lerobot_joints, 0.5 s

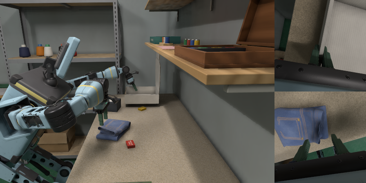R joints 141 37 -85 110 -73 93 -95, 474 -127 114, 1 10 -100, -19 -98 -10, 60. L joints 133 59 -84 43 92 -74 -18, 661 638 81, 46 0 -89, -1 -100 0, 9. Torso joints 255. Base. Camera 650 -1147 561, 1 96 -27, 100 -2 -1
{"right_j1.pos": 140.8, "right_j2.pos": 37.4, "right_j3.pos": -85.0, "right_j4.pos": 109.9, "right_j5.pos": -73.1, "right_j6.pos": 93.4, "right_j7.pos": -94.8, "right_grip.pos": 55, "left_j1.pos": 132.6, "left_j2.pos": 59.3, "left_j3.pos": -84.5, "left_j4.pos": 42.9, "left_j5.pos": 92.2, "left_j6.pos": -73.8, "left_j7.pos": -18.1, "left_grip.pos": 8, "t1.pos": 255.3, "forward.pos": 0.0, "left.pos": 0.0, "turn_left.pos": 0.0}

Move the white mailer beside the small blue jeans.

{"right_j1.pos": 140.8, "right_j2.pos": 37.3, "right_j3.pos": -85.0, "right_j4.pos": 109.9, "right_j5.pos": -73.1, "right_j6.pos": 93.4, "right_j7.pos": -94.8, "right_grip.pos": 55, "left_j1.pos": 132.0, "left_j2.pos": 59.9, "left_j3.pos": -84.0, "left_j4.pos": 50.2, "left_j5.pos": 90.6, "left_j6.pos": -73.2, "left_j7.pos": -11.1, "left_grip.pos": 0, "t1.pos": 255.3, "forward.pos": -0.1, "left.pos": -0.2, "turn_left.pos": 0.0}
